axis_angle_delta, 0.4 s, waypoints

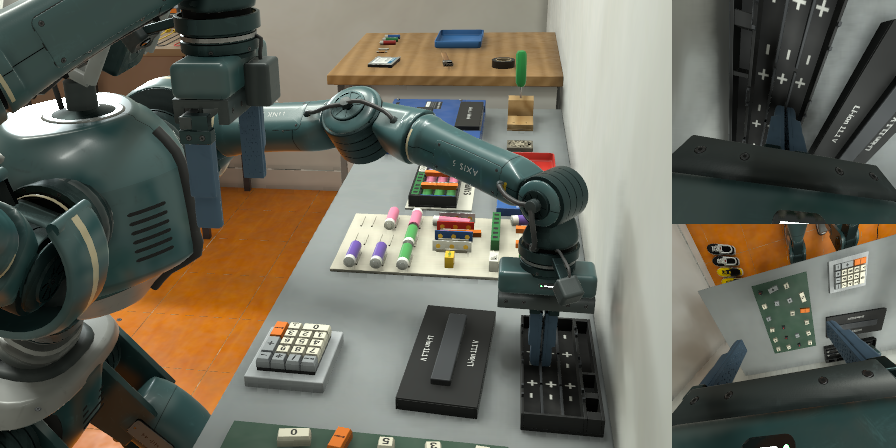R 319 -264 327, 0 0 -100, 0 100 0, 110. L 600 -4 20, -1 0 -100, -100 -1 1, 2. Base. Camera 564 -907 577, -21 89 -39, 98 22 -4

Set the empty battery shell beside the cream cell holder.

right position: 0.0 0.0 0.0
left position: -2.5 2.7 4.8; rotation: -0.02 -0.02 -1.00 12.9; gripper: 0.0
base: 0.0 0.0 0.0
